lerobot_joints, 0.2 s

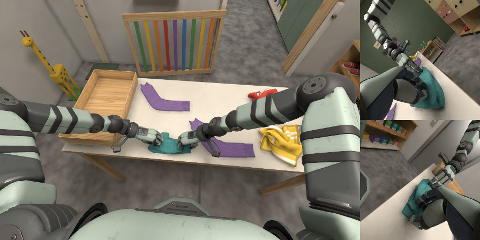R joints 101 14 31 103 -6 -6 -97, 397 0 20, 0 4 -100, -3 100 4, 27, tips 12 19 104, 18 59 105, 4 60 105, -11 59 102. L joints 94 48 34 101 -9 -29 -122, 395 132 28, 1 -35 -94, 2 94 -35, 5, tips 12 -31 104, 18 -48 105, 3 -48 105, -11 -49 102. Torso joints 748. Base. Head 5 58. Camera 123 7 686, 52 5 -85, 9 -100 0
{"right_j1.pos": 101.5, "right_j2.pos": 13.6, "right_j3.pos": 31.5, "right_j4.pos": 102.8, "right_j5.pos": -5.7, "right_j6.pos": -5.8, "right_j7.pos": -96.5, "right_grip.pos": 34, "right_thumb_x.pos": 12.4, "right_thumb_y.pos": 19.5, "right_thumb_z.pos": 104.3, "right_index_x.pos": 17.8, "right_index_y.pos": 59.1, "right_index_z.pos": 105.1, "right_middle_x.pos": 3.6, "right_middle_y.pos": 59.6, "right_middle_z.pos": 105.1, "right_ring_x.pos": -10.5, "right_ring_y.pos": 59.5, "right_ring_z.pos": 102.3, "left_j1.pos": 93.9, "left_j2.pos": 47.9, "left_j3.pos": 33.7, "left_j4.pos": 101.4, "left_j5.pos": -9.5, "left_j6.pos": -29.4, "left_j7.pos": -122.3, "left_grip.pos": 6, "left_thumb_x.pos": 12.5, "left_thumb_y.pos": -30.9, "left_thumb_z.pos": 104.1, "left_index_x.pos": 17.6, "left_index_y.pos": -48.2, "left_index_z.pos": 105.3, "left_middle_x.pos": 3.2, "left_middle_y.pos": -48.4, "left_middle_z.pos": 105.3, "left_ring_x.pos": -10.7, "left_ring_y.pos": -48.6, "left_ring_z.pos": 102.3, "t1.pos": 747.9, "forward.pos": 0.0, "left.pos": 0.0, "turn_left.pos": 0.0, "pan.pos": 5.1, "tilt.pos": 58.1}

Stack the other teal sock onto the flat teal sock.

{"right_j1.pos": 100.7, "right_j2.pos": 13.3, "right_j3.pos": 31.4, "right_j4.pos": 102.1, "right_j5.pos": -6.0, "right_j6.pos": -5.7, "right_j7.pos": -96.7, "right_grip.pos": 34, "right_thumb_x.pos": 12.2, "right_thumb_y.pos": 19.7, "right_thumb_z.pos": 104.4, "right_index_x.pos": 17.7, "right_index_y.pos": 58.7, "right_index_z.pos": 105.6, "right_middle_x.pos": 3.6, "right_middle_y.pos": 59.1, "right_middle_z.pos": 104.8, "right_ring_x.pos": -10.6, "right_ring_y.pos": 60.1, "right_ring_z.pos": 102.3, "left_j1.pos": 93.3, "left_j2.pos": 47.6, "left_j3.pos": 33.9, "left_j4.pos": 100.9, "left_j5.pos": -9.8, "left_j6.pos": -29.4, "left_j7.pos": -122.3, "left_grip.pos": 7, "left_thumb_x.pos": 12.5, "left_thumb_y.pos": -30.3, "left_thumb_z.pos": 104.3, "left_index_x.pos": 18.1, "left_index_y.pos": -48.1, "left_index_z.pos": 105.1, "left_middle_x.pos": 3.2, "left_middle_y.pos": -48.8, "left_middle_z.pos": 104.6, "left_ring_x.pos": -10.7, "left_ring_y.pos": -48.6, "left_ring_z.pos": 102.4, "t1.pos": 747.9, "forward.pos": -0.1, "left.pos": 0.1, "turn_left.pos": 0.0, "pan.pos": 5.1, "tilt.pos": 58.1}
